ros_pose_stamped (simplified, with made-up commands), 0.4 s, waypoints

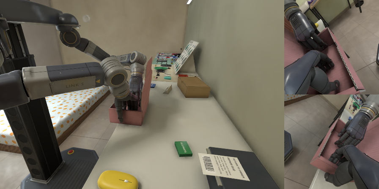R 477 -103 830, 0 -6 -100, 6 100 -6, 35, tips 15 25 125, 21 73 126, 4 77 125, -12 72 122, -28 67 109. L 480 42 819, 0 3 -100, -6 100 3, 40, tips 15 -19 124, 21 -75 126, 4 -74 126, -12 -75 121, -28 -77 109. Base. Camera 636 -590 1149, -15 91 -39, 99 17 1
right_pose: {position: {x: 0.4767, y: -0.1031, z: 0.8305}, orientation: {x: -0.028, y: -0.999, z: 0.032, w: 0.000}}
right_gripper: {position: 0.0346}
right_thumb: {thumb_x: 0.0152, thumb_y: 0.0253, thumb_z: 0.1246}
right_index: {index_x: 0.0211, index_y: 0.0725, index_z: 0.1256}
right_middle: {middle_x: 0.0038, middle_y: 0.0773, middle_z: 0.1252}
right_ring: {ring_x: -0.0125, ring_y: 0.0721, ring_z: 0.1217}
right_little: {little_x: -0.0277, little_y: 0.0672, little_z: 0.1089}
left_pose: {position: {x: 0.4803, y: 0.0416, z: 0.8186}, orientation: {x: 0.029, y: -0.999, z: -0.013, w: 0.000}}
left_gripper: {position: 0.0400}
left_thumb: {thumb_x: 0.0153, thumb_y: -0.0194, thumb_z: 0.1238}
left_index: {index_x: 0.0208, index_y: -0.0747, index_z: 0.1258}
left_middle: {middle_x: 0.0040, middle_y: -0.0740, middle_z: 0.1255}
left_ring: {ring_x: -0.0123, ring_y: -0.0750, ring_z: 0.1213}
left_little: {little_x: -0.0277, little_y: -0.0771, little_z: 0.1094}
base: {forward: 0.0000, left: 0.0000, turn_left: 0.000}

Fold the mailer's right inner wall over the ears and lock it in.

right_pose: {position: {x: 0.4786, y: -0.1021, z: 0.8256}, orientation: {x: -0.016, y: -0.999, z: 0.052, w: 0.002}}
right_gripper: {position: 0.0275}
right_thumb: {thumb_x: 0.0153, thumb_y: 0.0328, thumb_z: 0.1246}
right_index: {index_x: 0.0212, index_y: 0.0728, index_z: 0.1256}
right_middle: {middle_x: 0.0038, middle_y: 0.0774, middle_z: 0.1252}
right_ring: {ring_x: -0.0125, ring_y: 0.0723, ring_z: 0.1217}
right_little: {little_x: -0.0277, little_y: 0.0662, little_z: 0.1089}
left_pose: {position: {x: 0.4790, y: 0.0434, z: 0.8106}, orientation: {x: 0.026, y: -0.999, z: -0.026, w: 0.002}}
left_gripper: {position: 0.0410}
left_thumb: {thumb_x: 0.0155, thumb_y: -0.0198, thumb_z: 0.1239}
left_index: {index_x: 0.0208, index_y: -0.0756, index_z: 0.1258}
left_middle: {middle_x: 0.0045, middle_y: -0.0745, middle_z: 0.1262}
left_ring: {ring_x: -0.0123, ring_y: -0.0757, ring_z: 0.1212}
left_little: {little_x: -0.0278, little_y: -0.0771, little_z: 0.1093}
